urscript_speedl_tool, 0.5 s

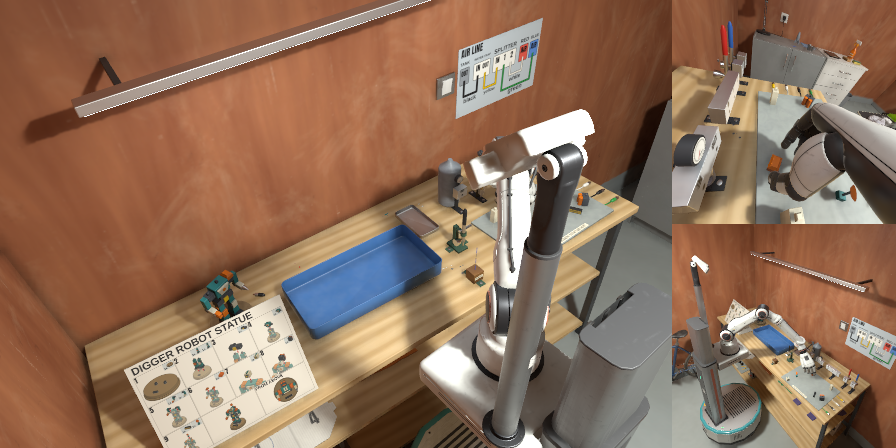R 506 1201 1416, -4 95 31, 99 0 12, 30, tips 21 32 176, 21 104 179, 9 62 106, -14 57 94, -30 55 85. Base. Camera 1251, -8 65 75, 99 12 0

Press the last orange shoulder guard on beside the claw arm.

speedl(in_tool([-0.005, 0.002, 0.039, 0.01, 0.01, 0.00]), a=5)
rq_move(204)
set_thumb([0.000, 0.006, 0.000])
set_index([0.000, -0.004, 0.000])
set_middle([0.000, 0.000, 0.000])
set_ring([0.000, 0.000, 0.000])
set_little([0.000, 0.000, 0.000])
set_base([0.000, 0.000, 0.000])
